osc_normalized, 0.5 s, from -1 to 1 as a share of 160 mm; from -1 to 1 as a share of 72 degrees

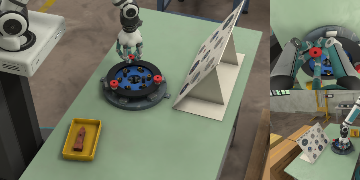R 444 236 886, 0 0 -100, 48 -88 0, 27, tips 0 -21 145, 16 -14 144, 20 11 144, -4 21 144, -21 2 144. Base. Camera 963 -1196 2108, -24 69 -68, 95 31 -2

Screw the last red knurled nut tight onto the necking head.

[-0.003, 0.002, -0.013, 0.000, 0.005, 0.182, 0.86, 0.006, -0.002, -0.001, 0.013, 0.025, -0.007, -0.015, 0.016, -0.004, -0.012, -0.010, -0.007, 0.012, -0.032, -0.010, 0.000, 0.000, 0.000]
